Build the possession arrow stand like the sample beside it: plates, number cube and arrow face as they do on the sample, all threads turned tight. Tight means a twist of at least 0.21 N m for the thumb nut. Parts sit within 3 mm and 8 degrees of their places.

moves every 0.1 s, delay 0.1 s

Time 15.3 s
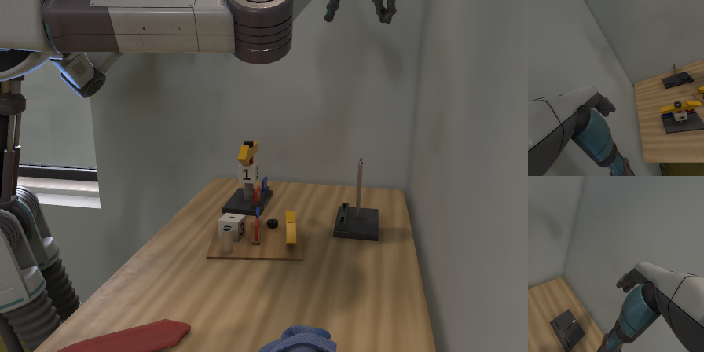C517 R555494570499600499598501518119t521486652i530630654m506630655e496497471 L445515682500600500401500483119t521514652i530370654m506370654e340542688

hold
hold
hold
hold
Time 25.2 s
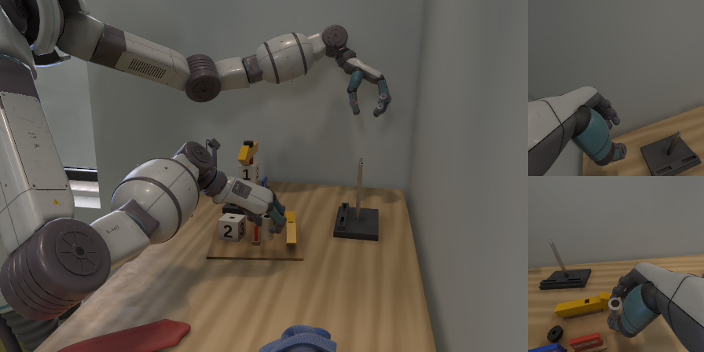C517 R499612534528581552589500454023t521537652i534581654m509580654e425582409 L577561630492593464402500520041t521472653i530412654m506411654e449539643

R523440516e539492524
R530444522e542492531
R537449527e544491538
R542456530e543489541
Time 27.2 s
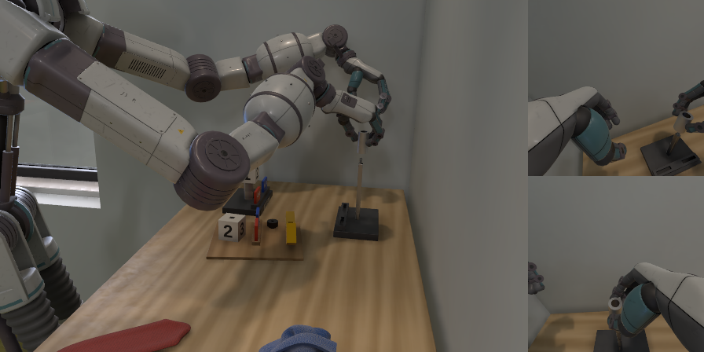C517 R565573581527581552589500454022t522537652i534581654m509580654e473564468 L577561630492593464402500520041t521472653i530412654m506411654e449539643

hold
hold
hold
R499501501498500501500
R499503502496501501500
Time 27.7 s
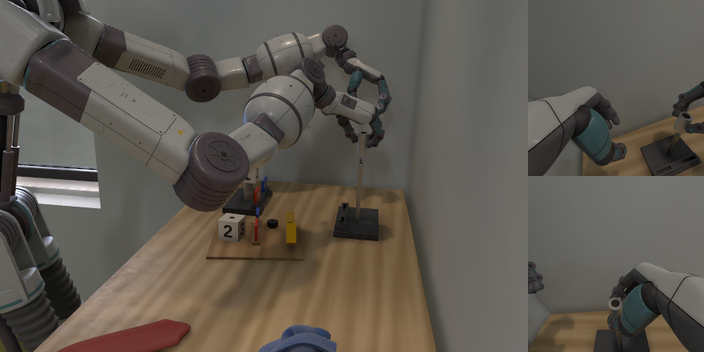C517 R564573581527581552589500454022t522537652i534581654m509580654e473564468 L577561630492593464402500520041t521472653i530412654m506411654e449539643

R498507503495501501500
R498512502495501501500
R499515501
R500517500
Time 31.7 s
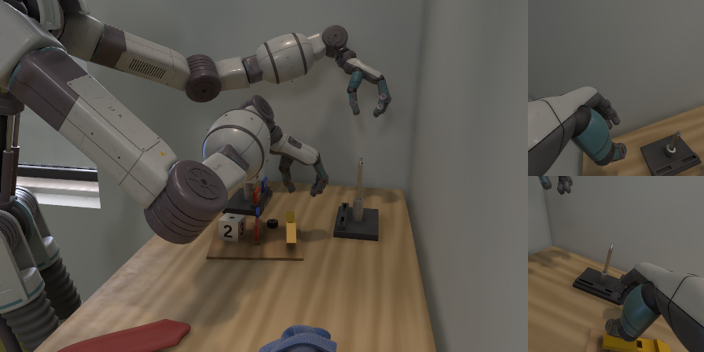C517 R518606573505598520598498481042t522527653i534590654m510589654e464574455 L577561630492593464402500520041t521472653i530412654m506411654e449539643

R439509503484488504500e501501509
R445511503487490503500e499504509
R461511503491493502500e498504508
R477510502495496502500e498504505
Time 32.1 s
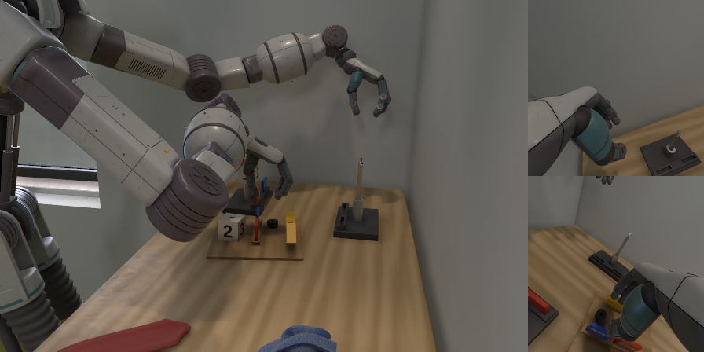C517 R497609572501600503600499495042t522527653i534589654m510589654e464574457 L577561630492593464402500520041t521472653i530412654m506411654e449539643

R490507501
hold
hold
hold
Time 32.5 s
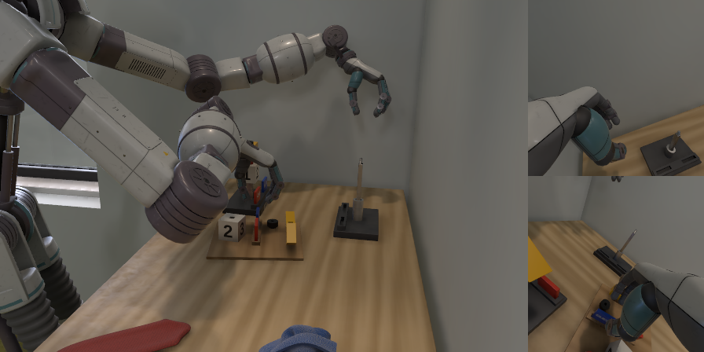C517 R493611573500600501600500497042t522527653i534589654m510589654e463576459 L577561630492593464402500520041t521472653i530412654m506411654e449539643

R500503500t500501500i500499500m499498500
R500506500t500505500i500496500m499495500
R500511500i500493500m500492500
R500515500i500491500m500495500
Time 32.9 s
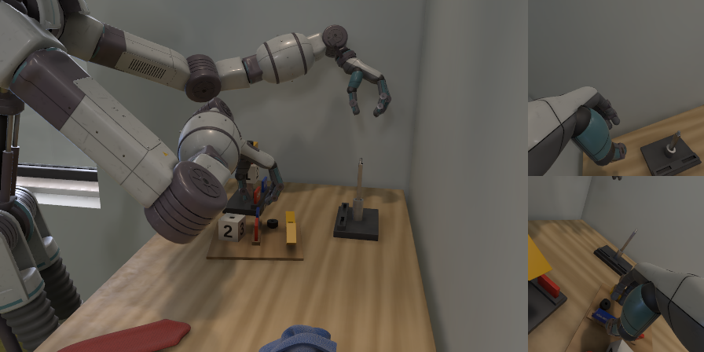C517 R493613573500600501600500497036t522530653i534587654m509586654e463576459 L577561630492593464402500520041t521472653i530412654m506411654e449539643

R500517499t500504500i500496500m500495500
R501516499i500496500m500497500
R501515500t500504500
R500515500t500501500i500499500e498502499
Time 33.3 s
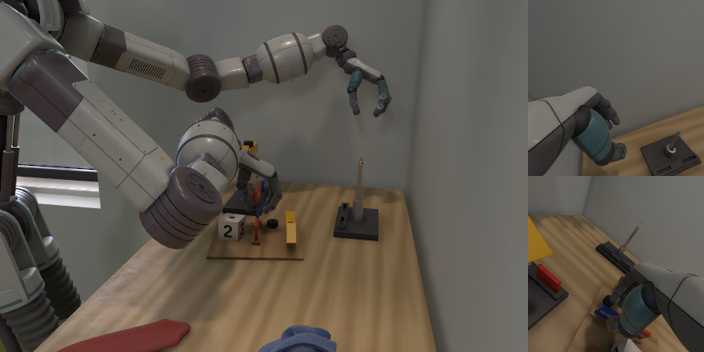C517 R493619573499600500600501497025t522534653i534580654m509580654e461578458 L577561630492593464402500520041t521472653i530412654m506411654e449539643

R499512500t500505499i499498500m500497499e498501499
R500509500t499501500i500500501m500499500e498501500
R500506500t500502500i500499500m500499500e498501500
R500505500t500499501i500501500m500501501
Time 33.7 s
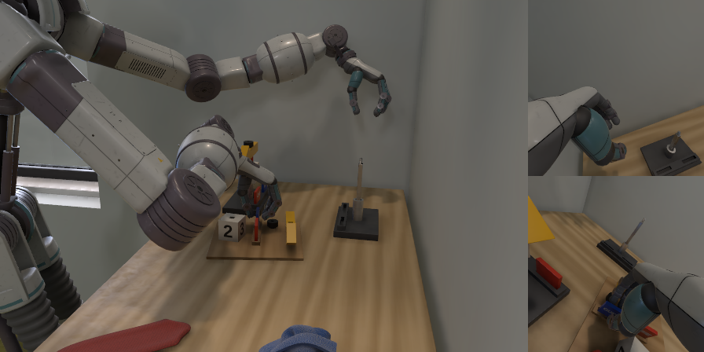C517 R493624573500600500600500497021t522537653i534579655m509578654e460579457 L577561630492593464402500520041t521472653i530412654m506411654e449539643

R500502500
hold
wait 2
Rt500505500i500496500m500496500
Rt500507500i500495500m500494500
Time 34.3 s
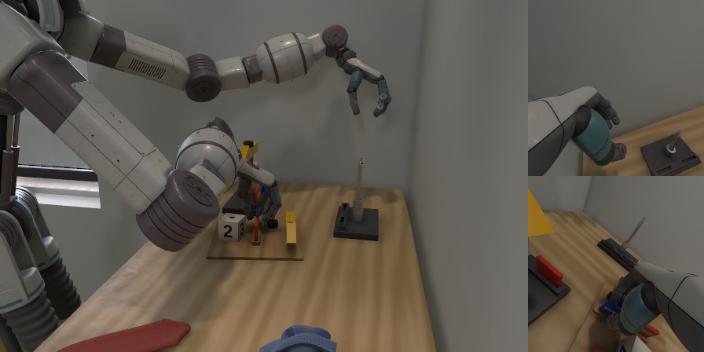C517 R493625573500600501600500497021t522537654i533579655m509578655e459579457 L577561630492593464402500520041t521472653i530412654m506411654e448539643

Ri500495500
Rt500506500i500495500m500494500
Rt500506500i500495500m500494500
Rt500506500i500495500m500494500
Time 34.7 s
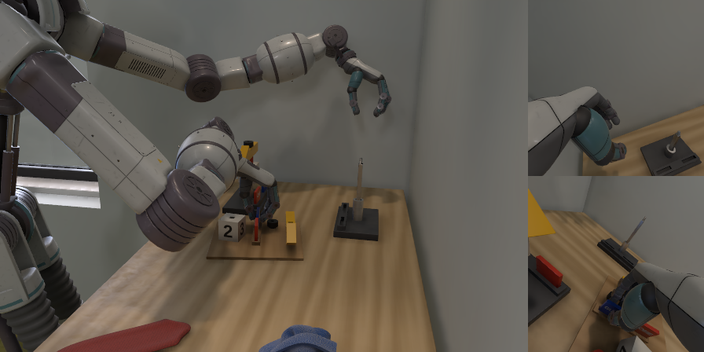C517 R493625573500600501600500497008t522544654i533573655m509572655e459579457 L577561630492593464402500520041t521472653i530412654m506411654e448539643

Rt500501499i500494500m500499499
R500501500t500504499i500499500m500497499
Rt500511496i499497498m499495497
Rt501517495i499495498m499492497
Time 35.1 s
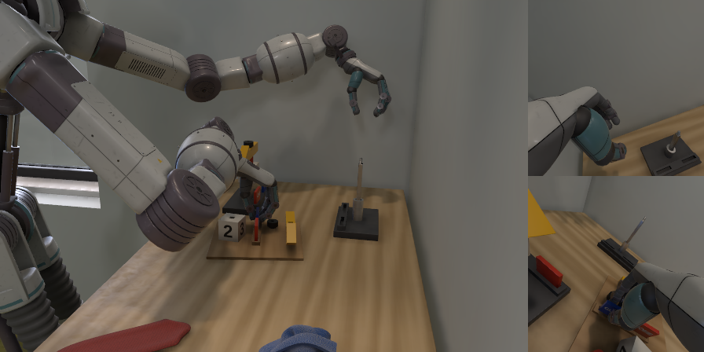C517 R493625573500600501600500497004t522545654i534570655m509570655e459579457 L577561630492593464402500520041t521472653i530412654m506411654e448539643

Rt502520493i499492497m499491496
hold
R500499500i498492497
R500497500m499490496
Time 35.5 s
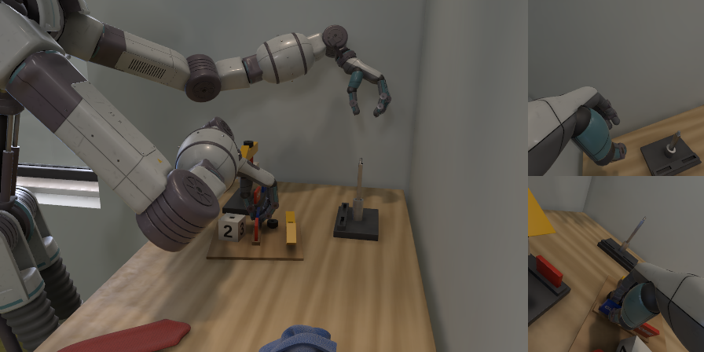C517 R493625573500600501600500497002t522547653i534570655m509570655e459579457 L577561630492593464402500520041t521472653i530412654m506411654e448539643

R500494500
R500491500
R500479500
R500462500e512489504
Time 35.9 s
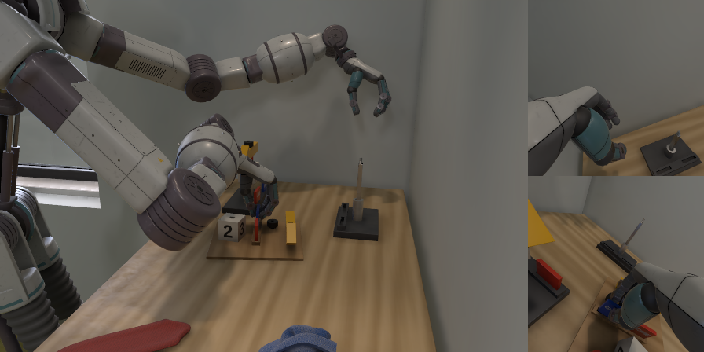C517 R493620573500600501600500497002t522547653i533570655m509569655e460578458 L577561630492593464402500520041t521472653i530412654m506411654e449539643

R511455503500501500500e517483509
R530463508500502500500e519481515
R547477510499504501500e517482518
R556489508499505501500e515484517
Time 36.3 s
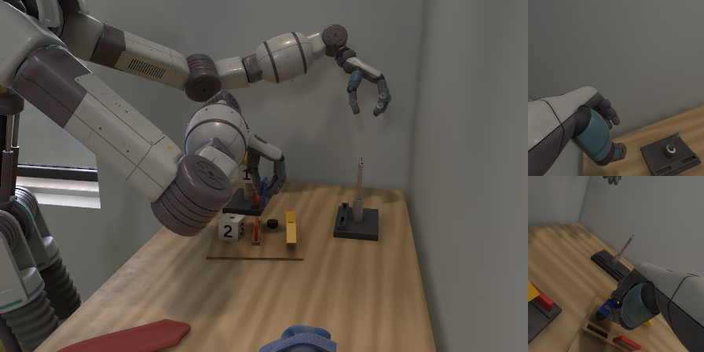C517 R504605575499600500600501494002t522547653i533570655m509569655e467571463 L577561630492593464402500520041t521472653i530412654m506411654e448539643

R559497503500506500500e513486512
R560503497500506499500e511488509
R559506494501506499500e509490507
R558509491501506499500e508490507
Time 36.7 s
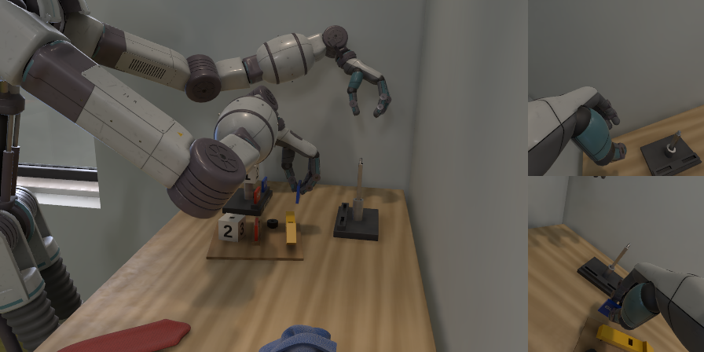C517 R525606576498600500599501487002t522547653i533570655m509569655e471567467 L577562630492593464402500520041t521472653i530412654m506411654e448539643

R556512490500506498500e507491508
R552515490500505498500e506492509
R542514493
R528511495501502499500
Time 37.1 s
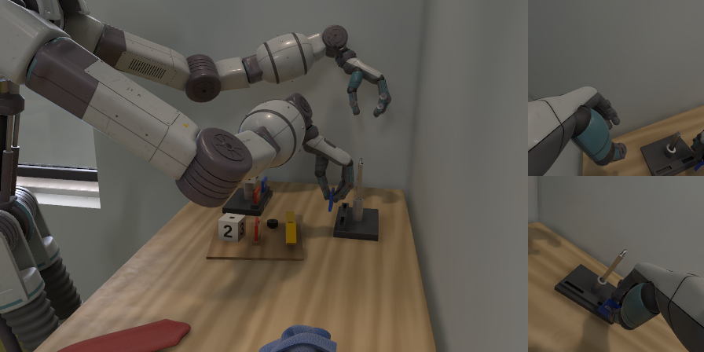C517 R548611572499600500598501479002t522547653i533570655m509569655e475562472 L577561630492593464402500520041t521472653i530412654m506411654e448539643

R514509497
R505508498
R501507499
R500506500
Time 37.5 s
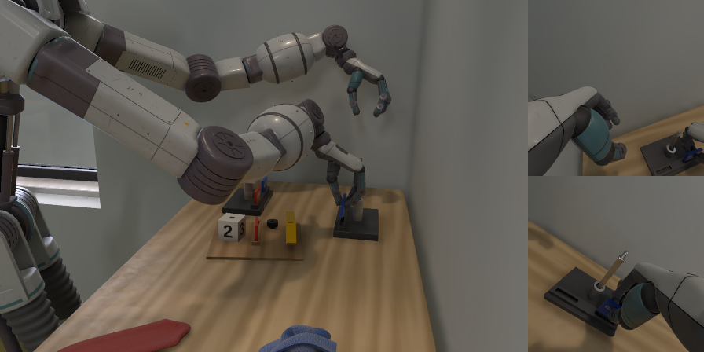C517 R552615571499600500598501478002t522547653i533570655m509569655e474563473 L577561630492593464402500520041t521472653i530412654m506411654e448539643

R500504500
Rt501517494
hold
hold
R499503499502499498500
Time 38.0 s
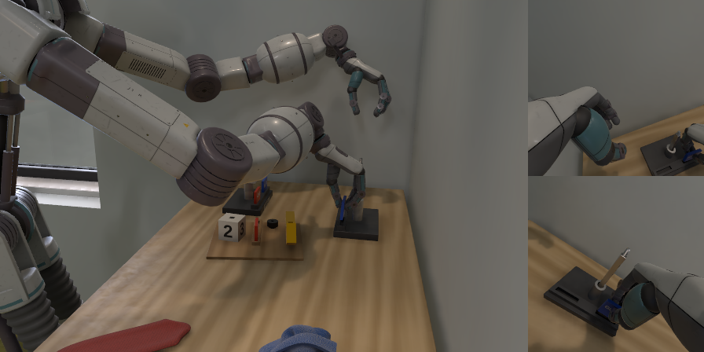C517 R552616571499600500598501478002t522547653i533570655m509569655e474563473 L577561630492593464402500520041t521472653i530412654m506411654e449539643

R499505498505498496500
R499506497506497495500
R499504497506498496500
R499504499504499498500
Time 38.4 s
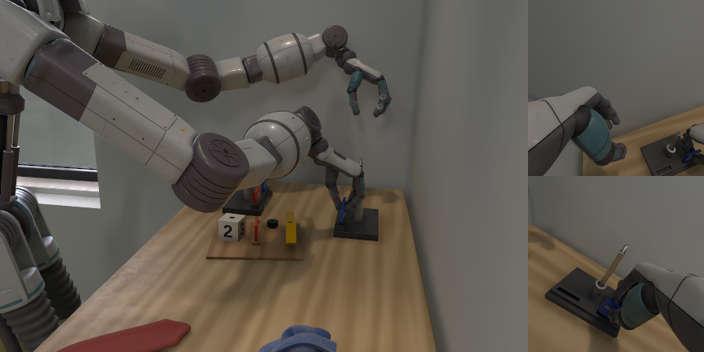C517 R552617571504600506598497480002t522547653i533570655m509569655e472566468 L577561630492593464402500520041t521472653i530412654m506411654e448539643

R500504500
R499503501
hold
R498501500
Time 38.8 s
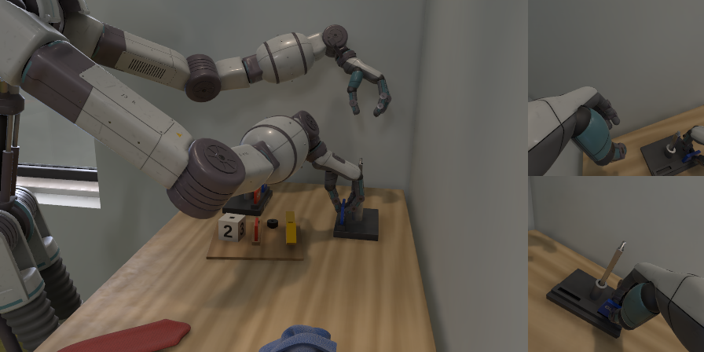C517 R552619571505599509598496481002t522547653i533570655m509569655e471567466 L577561630492593464402500520041t521472653i530412654m506411654e448539643

R498500499
R499501498
R500502498
R501502499498499500500
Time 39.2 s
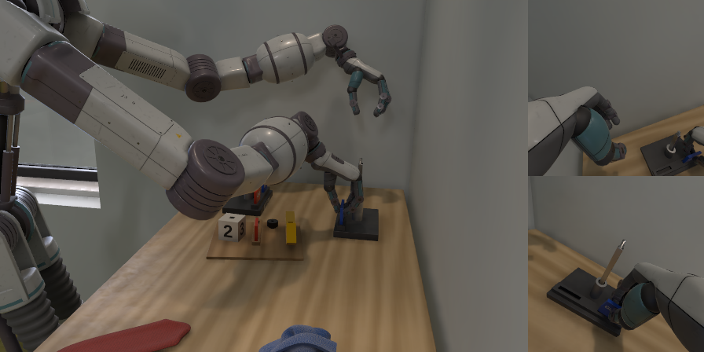C517 R551619570506599509598496481002t522547653i533570655m509569655e471568466 L577561630492593464402500520041t521472653i530412654m506411654e449539643

R501503500496500501500
R501504503494500502500
R501506504492500502500e507492516
R501506503494500501500
